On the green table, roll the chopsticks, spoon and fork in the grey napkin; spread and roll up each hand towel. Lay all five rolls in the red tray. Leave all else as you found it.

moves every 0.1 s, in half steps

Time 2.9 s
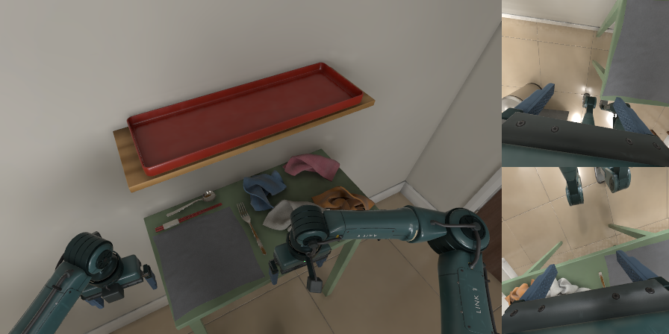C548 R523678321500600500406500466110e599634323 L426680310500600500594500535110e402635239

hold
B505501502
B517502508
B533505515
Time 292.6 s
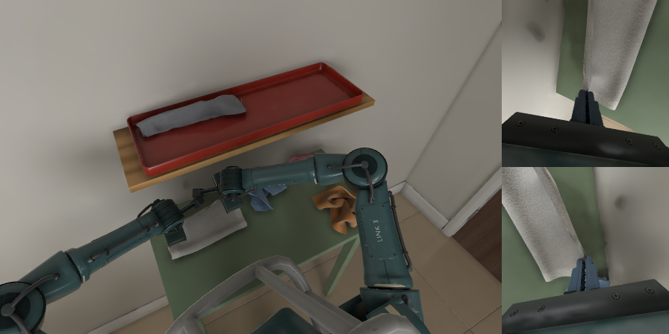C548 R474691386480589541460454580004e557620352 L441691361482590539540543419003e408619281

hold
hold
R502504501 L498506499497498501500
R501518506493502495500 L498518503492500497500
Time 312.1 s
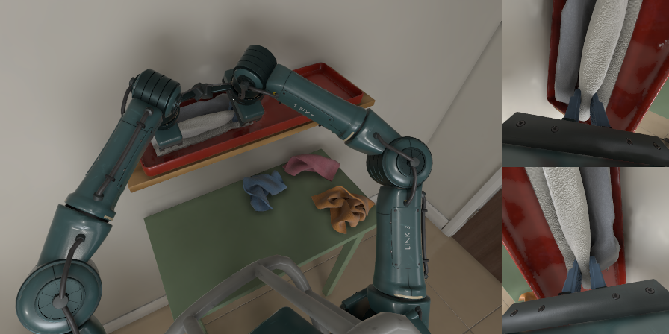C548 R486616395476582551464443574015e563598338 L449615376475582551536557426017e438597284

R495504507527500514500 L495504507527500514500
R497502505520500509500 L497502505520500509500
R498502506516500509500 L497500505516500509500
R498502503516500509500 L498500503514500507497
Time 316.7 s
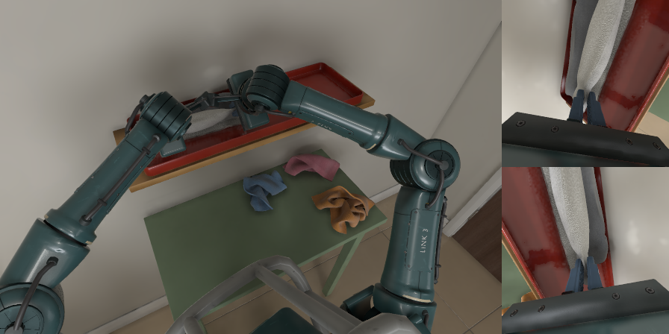C548 R487610393468569565469428562008e573598336 L450610373468569565530572438009e431592275

R503500492
hold
hold
hold
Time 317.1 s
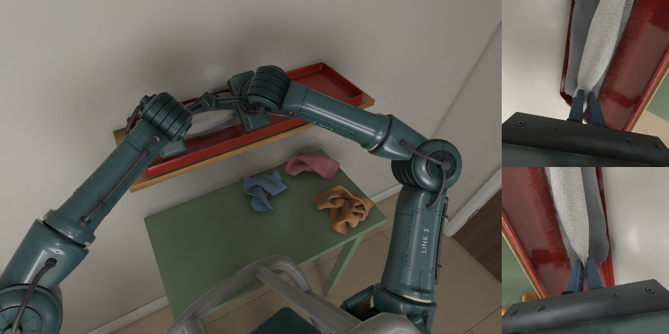C548 R487610392469569565469428562008e573597336 L450610373469569565531572438009e431592275

R505492489 L506492487
R509488480 L509488480
R502494494 L502494494
R492506519 L492508519
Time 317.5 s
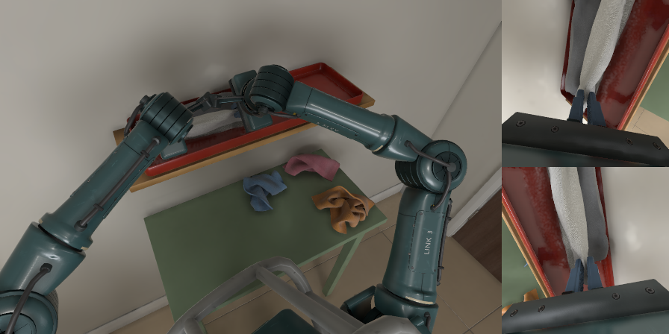C548 R488609391468569565469428562008e574597335 L451609371469569565531572438009e431591273

R487516530 L487516530
R490514522 L489512524
R491508516 L491508516
R493508514 L493508514e505502506
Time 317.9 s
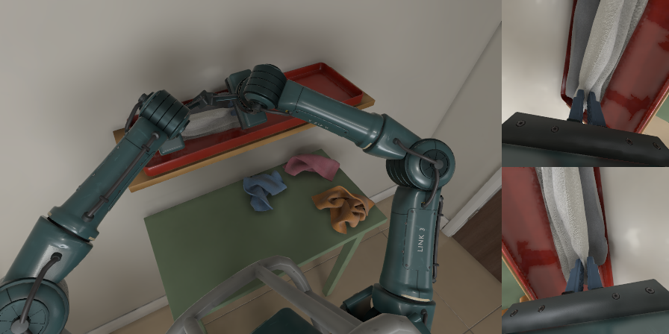C548 R486612396469569565469428562008e571598337 L448611376469570565531572438009e431594277

R495508511 L496508509
hold
hold
hold
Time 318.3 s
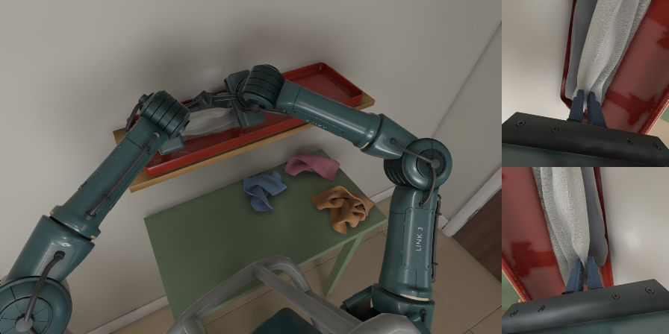C548 R485612397469569565469428562008e570599338 L448612377469569565531572438009e432594277

R505472489492500497500 L504472491493500495500
R510446478485500494500 L509446480487498494500
R515444467484500491500 L515444467484498491500
R518458464484500491500 L519456462484500491500
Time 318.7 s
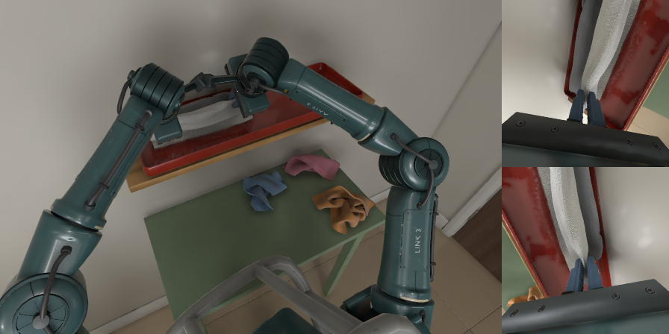C548 R488603391472577558466436568008e567596335 L451602372472577558534564431009e437593278

R519462462484500491500 L519462462483500493500
R520464460482502490500 L520464460483500493500
R523474453484502491500 L524476454484500491500
R525488446486500493500 L526488448486500493500
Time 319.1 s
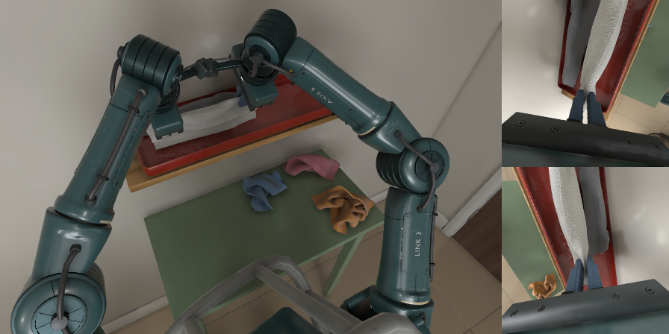C548 R492597382477584549463446576008e563592332 L455596363477585548537553424008e443591278

R528494444487500494500e521488483 L528494444487500494500e495482475
R528498444487500494500e523488484 L527498446489500495500e494482474
R523514455489500495500e526498494 L521512456492500494500e481488478
R511532476e527506504 L511530476493500495500
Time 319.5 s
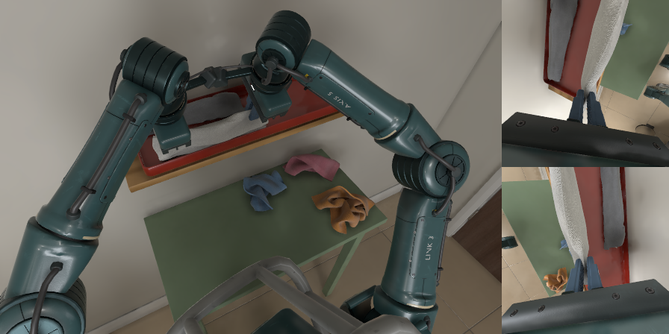C548 R497598371480588542461453579008e569590329 L460597352480588542539547421008e441587273

R493536514 L493536514498500499500
R477532547500500500500 L477534547502500501500
R472528556 L472528556
R477522547502500501500 L477522547502500501500
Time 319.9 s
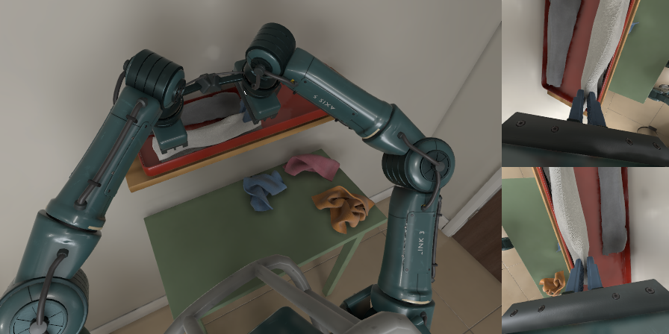C548 R493605380480588542461453579008e567593332 L456604361480588542539547421008e439591277

R481518538503500502500 L481518538503500502500
R481516538 L481518538503500502500
R481516538503500499500 L478516539
R482514536 L481514535502500501500
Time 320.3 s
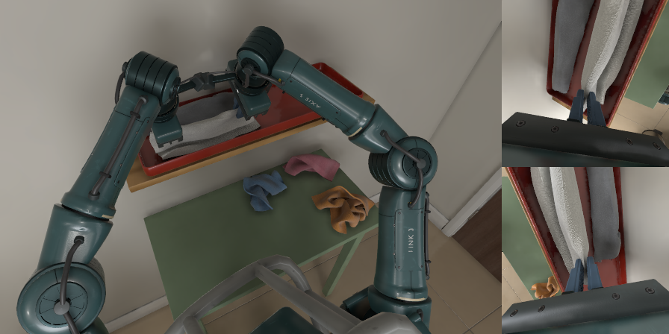C548 R489608388479587544461451578008e562595335 L452608369479588543539548421008e440595282

R483512535503500502500 L483512535503500502500
R485512533 L485512533
R490508522 L491508520
hold
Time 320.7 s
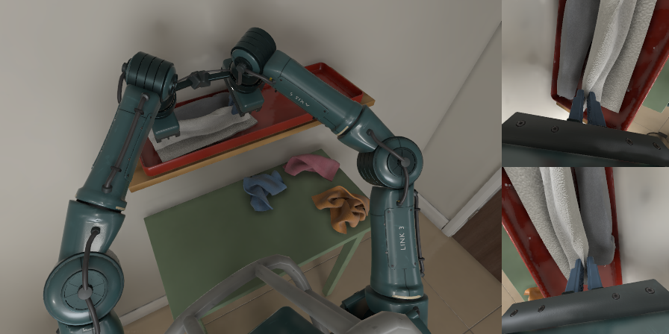C548 R486610394478587545462450578008e558597337 L449610375478587544538549422008e444598287

hold
hold
hold
hold
R496498509508500503500 L495496511508500503500
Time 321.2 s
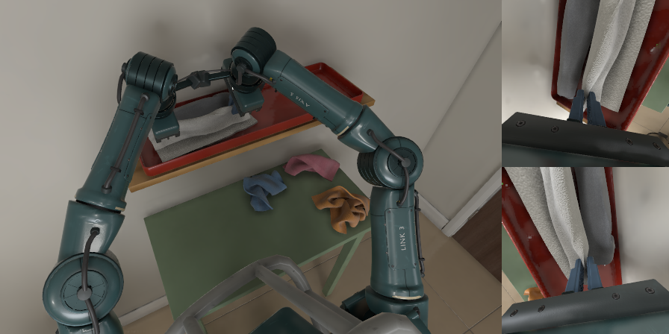C548 R486610394478587545462450578008e558597337 L449610374478587545538550422008e444598286

R491494520513500506500 L491494520514500507500
R488494521513500506500 L489494519514500507500e493492493
R491496516511498505500 L491494516511500505500e497494493
R493496514509498504500 L493496514509500504500e497498498
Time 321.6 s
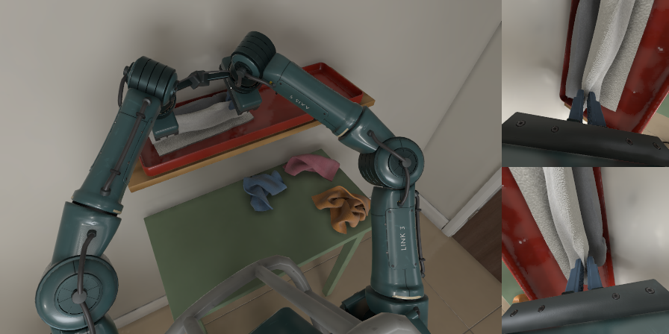C548 R484609398475581552464442573008e559598338 L447608378474581552536558427008e442598285

R494496513509500504500 L494498513508500503500e494498498
R497500501509500504500 L498500503508500503500
R506502487509500504500 L505502489509500504500
R511502481508500506500 L511504481508500506500
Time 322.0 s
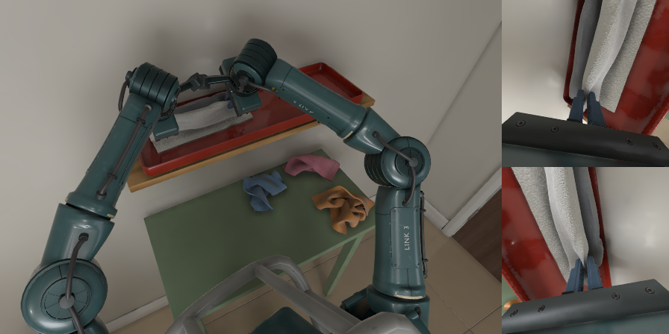C548 R484609398472577557466436569008e562598338 L447609379472577557534564431008e438596282

R508504481508500506500 L509504480507500505500
R505504489 L505504489506500502500
L502500497503500499500
L500500500
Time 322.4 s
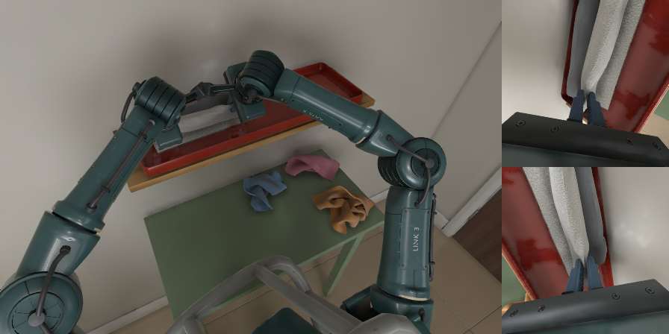C548 R486609396471574560467433567008e567598337 L448609376471574561533567434008e435594279

hold
hold
R507506483504500501500e523494491 L509506484503500502500
R517514465508500503500e545494487 L517512468507500505500
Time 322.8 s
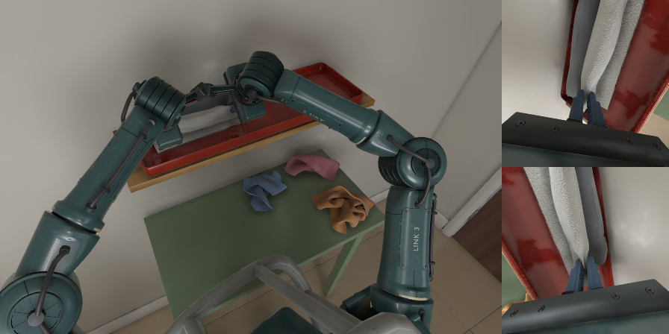C548 R486610395471574560467433567008e569597337 L449609376471574560533567434008e434593278

R521518459509500504500 L520516460509500504500
R517520465507500505500 L517520465508500503500
R510518478503500502500 L511520476
R507514486 L507512486
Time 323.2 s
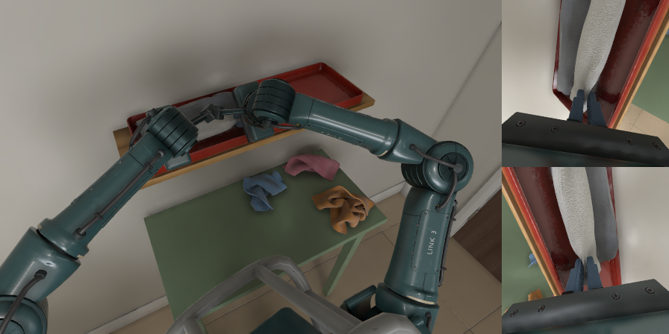C548 R489613387469570565469428562008e578597335 L452613368468570565531572438008e429591271

R507512490 L507510490500500500500
R506510492 L504510491
R503506495
L499502497
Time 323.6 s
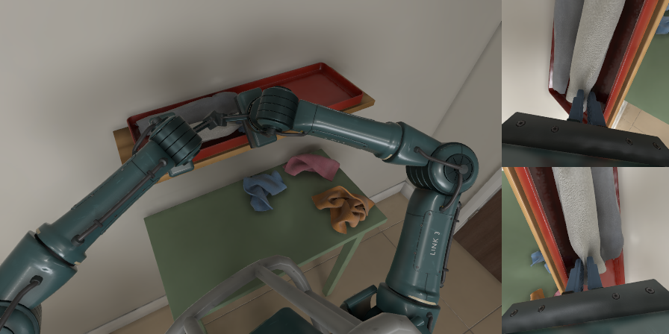C548 R491616385469569565470428562008e580598335 L453615366468569565531572438009e428590270

hold
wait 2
R500498500500500500510 L501498503500500500504
R499494502 L501494503500500500510
R499492502 L499494502
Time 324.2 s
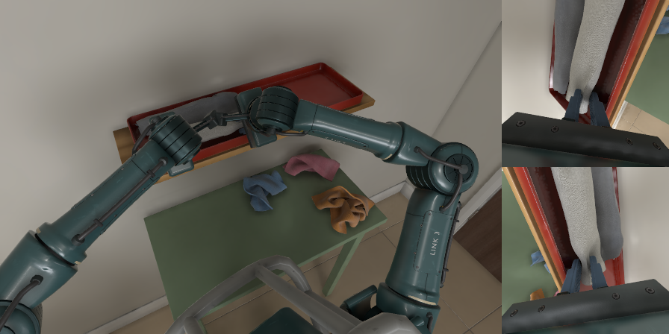C548 R491615386469569565470428562018e579598335 L453615366468569565531572438019e428590270

R499492502500498500510 L499492502500500500510
R499492502 L499492502
R499494502500500500500 L501494503
L499496502
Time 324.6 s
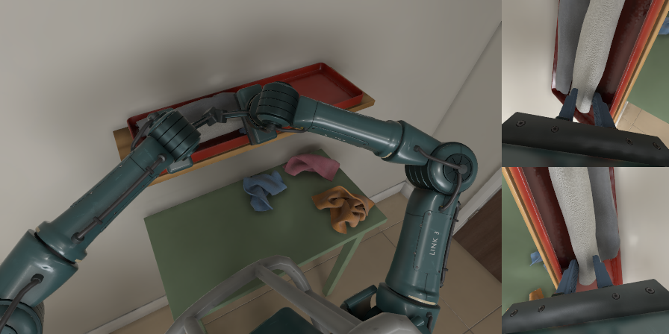C548 R490614386468569565469428562028e579598335 L453613367468569565531572438029e428590270

hold
hold
hold
R506480487 L506480487e509488487
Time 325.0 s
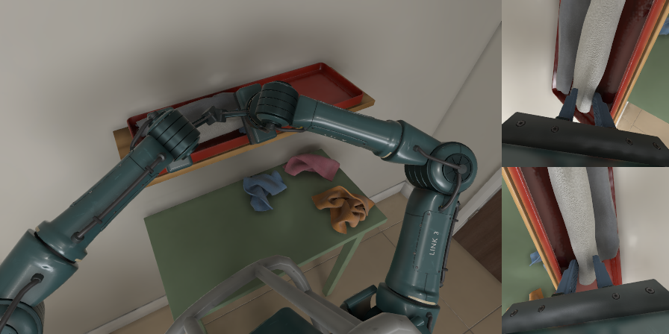C548 R490614386468569565469428562028e579598335 L453613367468569565531572438029e428590270

R511460476498500499500 L511460476498500499500
R511450481489500495500 L512450479491500496500
R503456495481500489532 L505456493480500491531
R495472507475500487500 L497472508475500487500
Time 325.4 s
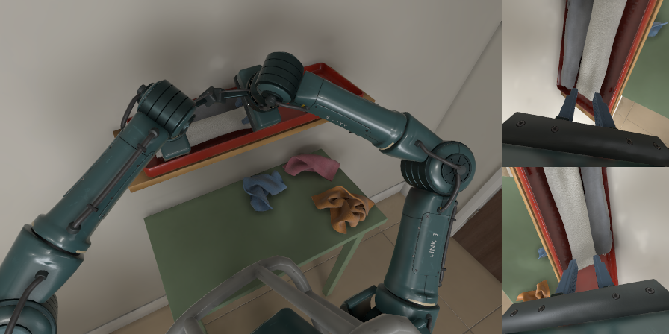C548 R492603383472577558466436569034e575594332 L455603364472577557534564431034e433588271

R494484508475500487500 L493484510475500487500
R495488511475500487500 L493488510475500487500
R495490511476500489500 L496490509476500489500
R497494508486500493500 L498494506
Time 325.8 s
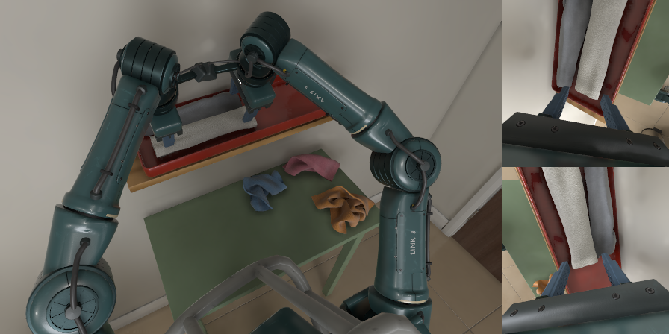C548 R491601385479588542461453579060e561593333 L454601366479588542538547421060e445593281

L499498502497498498500
hold
hold
hold
R500500500
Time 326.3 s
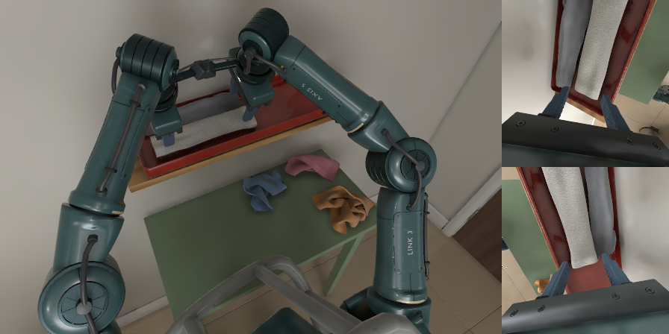C548 R491601385479588542461453579060e559593333 L454601366479588542539547421060e447594282

Re507492497 Le492490494
R500502500e512486501 Le485484494
Re514486505 L500502500e480480494
Re514486507 Le477478494
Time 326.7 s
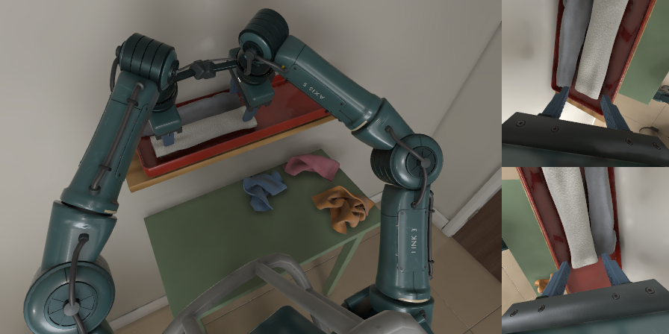C548 R491601385479588542461453579060e561591333 L454601365479588542539547421060e444591281

Re514482507 Le476476493
Re516480509 Le475472495
Re518478510 Le473470494
Re518474510 Le473468494
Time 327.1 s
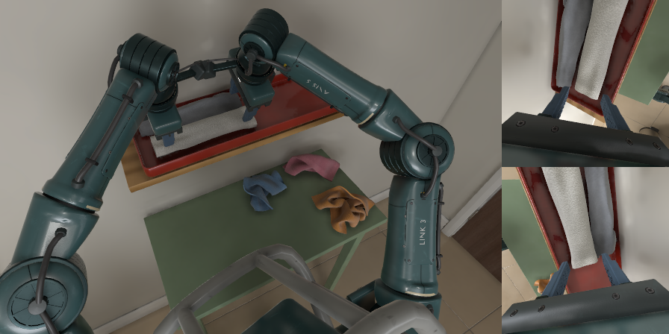C548 R491601385479588542461453579060e565586335 L454601365479588542539547421060e439585280

R500502500e519472511 L499502502e475466495
Re519472511 Le473464496
Re518470510 Le475464497
Re516470509 Le478466497
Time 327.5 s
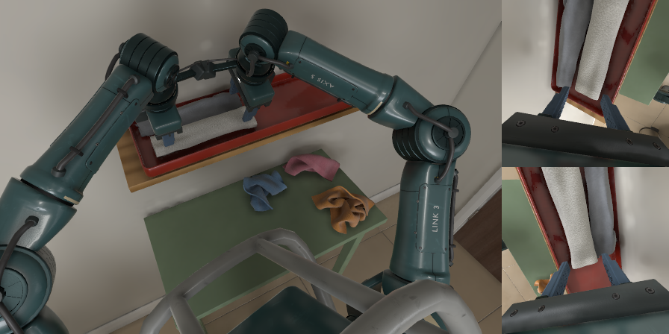C548 R491601385479588542461453579060e568580337 L454601366479588542539547421060e433577279

Re515472510 Le479466498
Re513472509 Le479466498
Re513470509 Le481466499
Re512470508 Le483466500
